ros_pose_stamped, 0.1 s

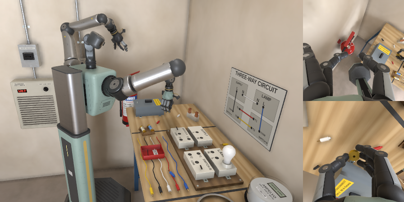R 460 -319 85, 0 -1 -100, -100 0 0, 23, tips 0 -20 145, 23 14 146, 0 21 147, -23 15 145. L 498 170 457, 54 -9 -84, -15 -99 1, 27, tips 0 24 145, 23 -102 130, 0 -21 146, -23 -102 130. Base. Camera -701 -1109 721, 72 59 -38, 64 -77 2
right_pose: {position: {x: 0.4597, y: -0.3188, z: 0.0848}, orientation: {x: 0.709, y: -0.706, z: 0.002, w: 0.004}}
right_gripper: {position: 0.0234}
right_thumb: {thumb_x: 0.0000, thumb_y: -0.0199, thumb_z: 0.1449}
right_index: {index_x: 0.0230, index_y: 0.0140, index_z: 0.1456}
right_middle: {middle_x: 0.0000, middle_y: 0.0212, middle_z: 0.1472}
right_ring: {ring_x: -0.0230, ring_y: 0.0151, ring_z: 0.1451}
left_pose: {position: {x: 0.4983, y: 0.1704, z: 0.4573}, orientation: {x: 0.955, y: -0.072, z: 0.285, w: 0.026}}
left_gripper: {position: 0.0274}
left_thumb: {thumb_x: 0.0000, thumb_y: 0.0237, thumb_z: 0.1449}
left_index: {index_x: 0.0230, index_y: -0.1019, index_z: 0.1299}
left_middle: {middle_x: 0.0000, middle_y: -0.0214, middle_z: 0.1462}
left_ring: {ring_x: -0.0230, ring_y: -0.1019, ring_z: 0.1299}
base: {forward: 0.0000, left: 0.0000, turn_left: 0.000}

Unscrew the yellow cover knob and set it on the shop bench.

right_pose: {position: {x: 0.4623, y: -0.3275, z: 0.0446}, orientation: {x: 0.579, y: -0.815, z: 0.005, w: 0.003}}
right_gripper: {position: 0.0081}
right_thumb: {thumb_x: 0.0000, thumb_y: -0.0144, thumb_z: 0.1434}
right_index: {index_x: 0.0230, index_y: 0.0134, index_z: 0.1451}
right_middle: {middle_x: 0.0000, middle_y: 0.0116, middle_z: 0.1443}
right_ring: {ring_x: -0.0230, ring_y: 0.0149, ring_z: 0.1455}
left_pose: {position: {x: 0.4982, y: 0.1706, z: 0.4573}, orientation: {x: 0.955, y: -0.072, z: 0.286, w: 0.027}}
left_gripper: {position: 0.0278}
left_thumb: {thumb_x: 0.0000, thumb_y: 0.0234, thumb_z: 0.1449}
left_index: {index_x: 0.0230, index_y: -0.1035, index_z: 0.1292}
left_middle: {middle_x: 0.0000, middle_y: -0.0220, middle_z: 0.1459}
left_ring: {ring_x: -0.0230, ring_y: -0.1035, ring_z: 0.1292}
base: {forward: -0.0001, left: 0.0000, turn_left: 0.000}
